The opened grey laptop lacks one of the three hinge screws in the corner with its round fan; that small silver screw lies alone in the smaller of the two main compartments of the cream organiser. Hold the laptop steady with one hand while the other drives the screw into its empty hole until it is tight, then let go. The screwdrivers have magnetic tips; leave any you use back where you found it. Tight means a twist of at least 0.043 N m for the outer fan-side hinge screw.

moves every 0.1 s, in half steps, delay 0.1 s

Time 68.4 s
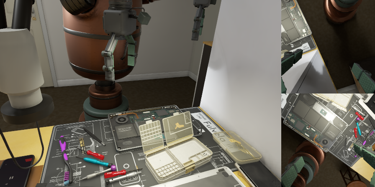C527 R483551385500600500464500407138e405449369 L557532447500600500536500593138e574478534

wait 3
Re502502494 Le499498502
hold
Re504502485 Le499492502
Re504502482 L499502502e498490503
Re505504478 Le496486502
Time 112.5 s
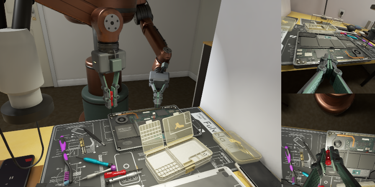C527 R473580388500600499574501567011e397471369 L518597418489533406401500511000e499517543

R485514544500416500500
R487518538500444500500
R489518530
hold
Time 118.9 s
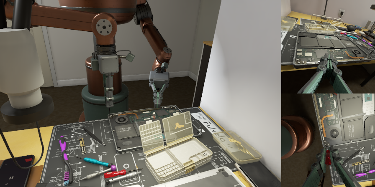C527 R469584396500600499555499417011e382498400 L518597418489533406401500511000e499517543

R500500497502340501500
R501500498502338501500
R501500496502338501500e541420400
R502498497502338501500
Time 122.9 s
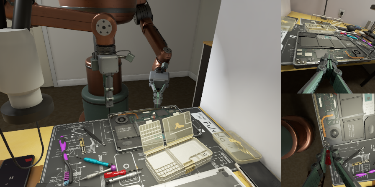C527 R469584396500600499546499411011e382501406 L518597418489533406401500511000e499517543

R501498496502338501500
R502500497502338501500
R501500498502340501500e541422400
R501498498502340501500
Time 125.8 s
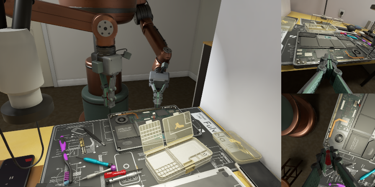C527 R470584396500600500563500422011e383498401 L518597418489533406401500511000e499517543

R496504505500666500500
R496504505500664500500
R498504506499664502500
R499504504500664503500
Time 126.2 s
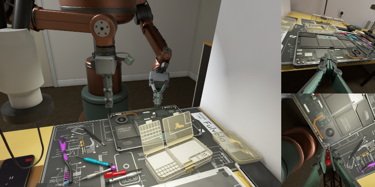C527 R469584396501600500483500401011e385510423 L518597418489533406401500511000e500517543

R503502502502656501500 L500510503
R504500501502618501500
R504496501500564500500
R500494500499486502500
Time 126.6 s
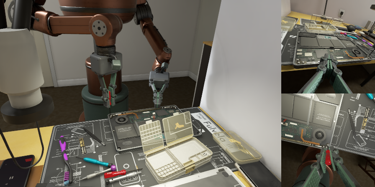C527 R470584397500600501424501434011e391516438 L518597418489533406401500511000e499517543

R498496499499420502500
R496498499500372500500
R496500499500350500500
R494500498503342500500
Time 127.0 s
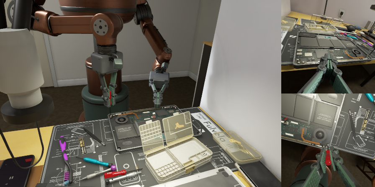C527 R470584397500600499447499415011e387512428 L518597418489533406401500511000e499517543

R496500499503340500500 L500508503
R497500498503340500500
R498500496503338500500e493420361
R498498496502338501500
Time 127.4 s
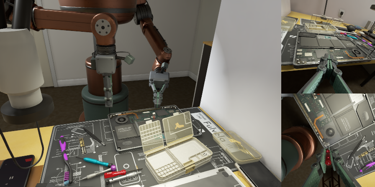C527 R469584396500600499527499404011e382501406 L518597418489533406401500511000e499517543

R501498496502338501500
R501498496500338500500
R502500497502338501500
R501500498502338501500e540420402
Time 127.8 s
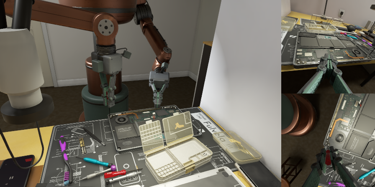C527 R469584396500600499590500456011e386489387 L518597417489533406401500511000e499517543

R501498498502340501500
R501498498503340500500
R501498498503338500500
R503500500502338501500e553440437
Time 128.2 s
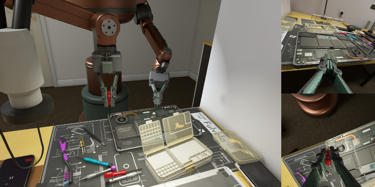C527 R470584396500600499596500527011e391480377 L518597417489533406401500511000e499517543

R505500504500346500500
R505500504500384500500
hold
hold
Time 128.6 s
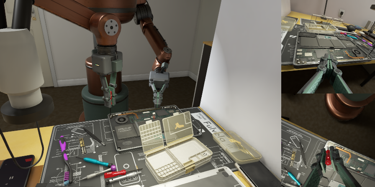C527 R470584396500600499544500590011e400471368 L518597417489533406401500511000e499517543

hold
hold
hold
R498504499
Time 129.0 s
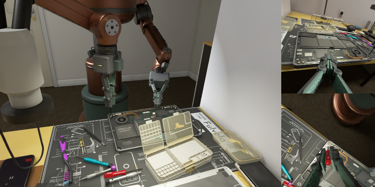C527 R470584396500600500537500593011e400471367 L518597417489533406401500511000e499517543

R498508499500508500500
R497508498500546500500
R497504498500592500500
R497502498500630500500e454546545
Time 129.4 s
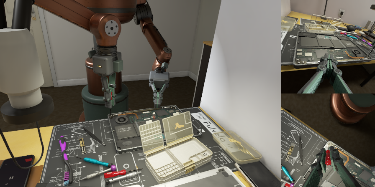C527 R470584396500600500551500586011e399473369 L518597417489533406401500511000e499517543

R497502498500652500500
R497502498500660500500
R496502499500662500500e445570579
R496502499500664500500
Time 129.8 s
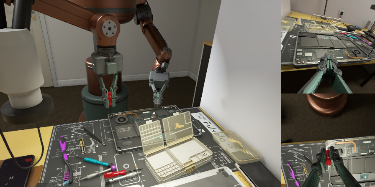C527 R470584396500600500594500535011e393478375 L518597417489533406401500511000e499517543

R494502501500664500500
R494504501499664502500e457582609
R494504501499664502500
R496504502500664503500
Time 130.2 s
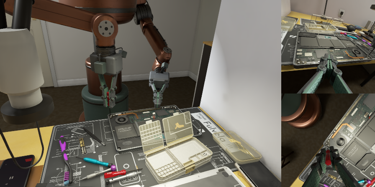C527 R470584396501600500589499454011e385489388 L518597417489533406401500511000e499517543

R496504502499664502500
R496504502500664500500e496582643
R496504505500664500500 L500510503
R496504505500664500500
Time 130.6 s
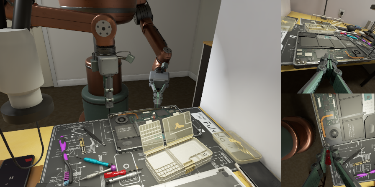C527 R469584396501600500515500401011e383504412 L518597417489533406401500511000e499517543

R498504506500664500500
R502504504502664501500
R503502502502656501500
R504498501500618503500
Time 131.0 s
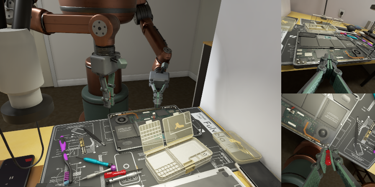C527 R469584397501600500437501423011e389514434 L518597417489533406401500511000e499517543

R503496500499564502500
R501494498499486502500
R498496499500420500500 L500508503
R496498499500372500500
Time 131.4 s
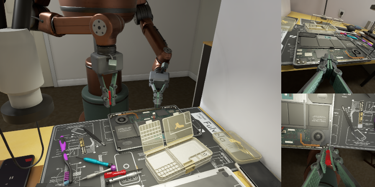C527 R470584397500600500422500438011e393516440 L518597417489533406401500511000e499517543

R496500499500350500500
R496500499502342501500
R496500499503340500500
R497500498503338500500
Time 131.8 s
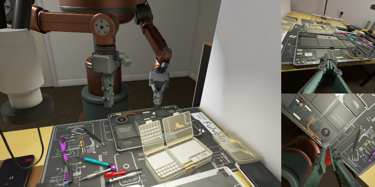C527 R469584396500600499485499401011e385510422 L518597417489533406401500511000e499517543

R498500496503338500500
R500500497503338500500e506418367
R501498496502338501500
R502498497502338501500
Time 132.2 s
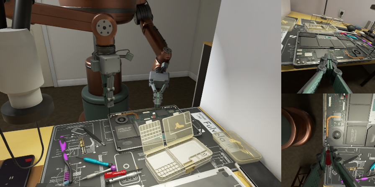C527 R469584396500600499564499423011e382498401 L518597417489533406401500511000e499517543

R502498497500338500500
R501500498502340501500e538420400
R501498498502340501500
R501498498502340501500
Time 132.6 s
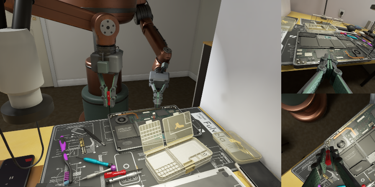C527 R470584396500600499600500496011e387486383 L518597417489533406401500511000e499517543

R501498498502338501500e552432429
R500500500502338501500
R502500501503338500500
R502500501501338498500
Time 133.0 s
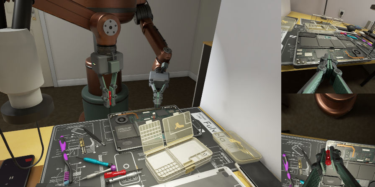C527 R470584396500600500570501571011e395476372 L518597417489533406401500511000e499517543

R503500502501346498500e549452457
R502504501500384500500
R502506501500438500500
R500506500502516501500
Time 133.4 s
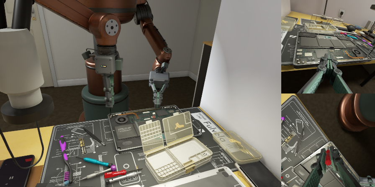C527 R470584396500600500500500600011e403468365 L518597417489533406401500511000e499517543

R498504499502582501500e473528524
R498502499500628500500
R497502498500650500500
R497502498500658500500
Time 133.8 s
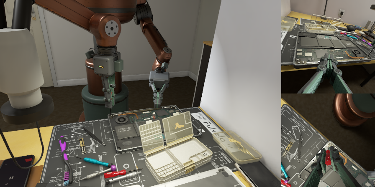C527 R470584396500600500538500592011e401470367 L518597417489533406401500511000e499517543

R497502498500662500500e443562562
R497502498499662502500
R496502499499664502500
R496502499499664502500e447576589
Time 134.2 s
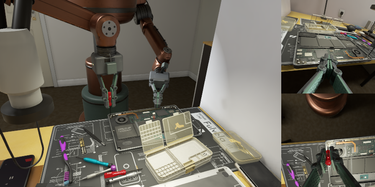C527 R470584396500600500597500525011e391481378 L518597417489533406401500511000e499517543

R496504499499664502500
R496504499500664500500
R494504501499664502500e465582618
R494504501500664500500
